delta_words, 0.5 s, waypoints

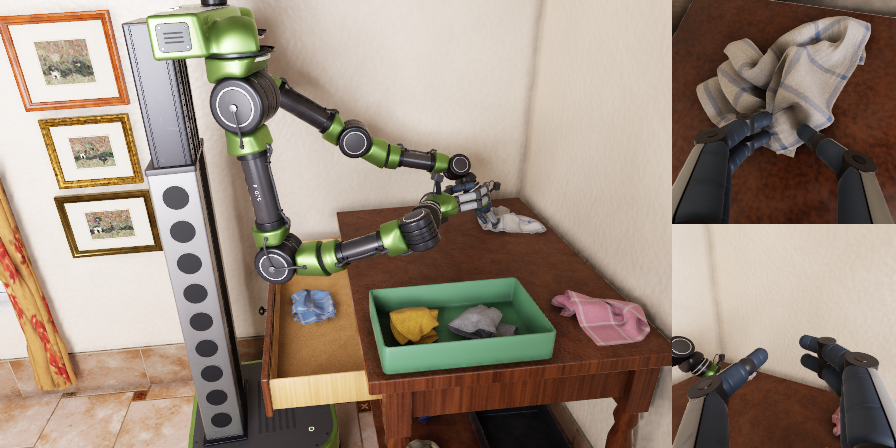R 320 478 1150, 88 -14 46, 45 -11 -89, 34, tips 0 -26 145, 12 25 147, -12 25 146. L 478 759 1531, 46 84 29, 31 16 -94, 27, tips 0 23 145, 12 -21 147, -12 -21 147. Base. Camera 1542, -2 43 90, 100 5 0

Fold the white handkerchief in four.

R right 0 close 1t500500500i500500500m500500500 L right 1 down 6 cw 1 close 1t500500500i500500500m500500500 B500500500
